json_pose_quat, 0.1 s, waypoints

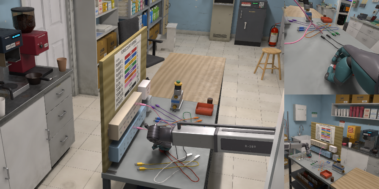R 705 -197 11, 35 -31 -88, -69 -72 -3, 5, tips 18 30 103, 18 65 105, 6 36 85, -8 31 78, -18 32 69. Base. Camera 385 1384 1028, 24 -89 -40, -96 -27 2
{"arm": {"position": [0.705, -0.197, 0.011], "rotation": [0.078, 0.899, -0.366, 0.229], "gripper": 0.005, "thumb": [0.018, 0.030, 0.103], "index": [0.018, 0.065, 0.105], "middle": [0.006, 0.036, 0.085], "ring": [-0.008, 0.031, 0.078], "little": [-0.018, 0.032, 0.069]}, "base": [0.000, 0.000, 0.000]}

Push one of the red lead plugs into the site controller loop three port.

{"arm": {"position": [0.705, -0.197, 0.005], "rotation": [0.076, 0.903, -0.354, 0.231], "gripper": 0.009, "thumb": [0.017, 0.028, 0.104], "index": [0.017, 0.067, 0.105], "middle": [0.006, 0.037, 0.087], "ring": [-0.009, 0.031, 0.079], "little": [-0.018, 0.032, 0.071]}, "base": [0.000, 0.000, 0.001]}
